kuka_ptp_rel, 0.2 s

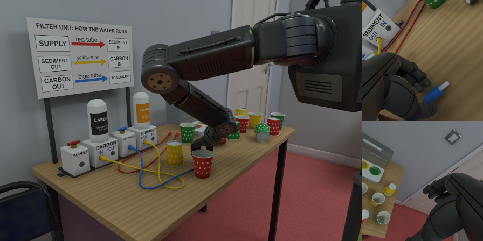R joints 24 135 3 103 132 -70 12, 380 -378 573, 0 0 -100, 100 0 0, 81, tips 13 -10 103, 18 89 104, 3 90 105, -11 90 102, -24 88 86. L joints 76 53 -131 127 7 -71 119, 381 210 20, 1 0 -100, -98 -18 -1, 24, tips 12 -21 105, 20 -57 106, 5 -58 106, -8 -34 56, -18 -32 50. Torso joints 727. Base. Camera -306 743 418, 81 -52 -27, -54 -84 1

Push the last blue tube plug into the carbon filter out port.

R: PTP_REL {A1 0.06, A2 -0.01, A3 -0.05, A4 0.12, A5 -0.04, A6 0.07, A7 0.06}
L: PTP_REL {A1 -1.73, A2 0.27, A3 1.42, A4 -0.64, A5 -0.55, A6 0.11, A7 -0.65}
L: GRIP(24.5)
